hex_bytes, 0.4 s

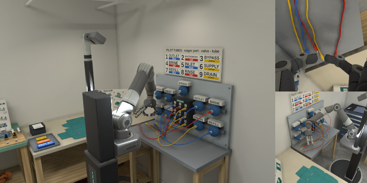R 82 684 1902, -6 99 13, -99 -5 -9, 16, tips 0 -20 157, 30 123 159, 0 18 160, -30 124 157. Base. Camera 810, -1 23 97, 100 4 0

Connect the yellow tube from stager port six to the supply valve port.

6B78AB9D37C280870FE5F800800800800800800800800800800800800800800800
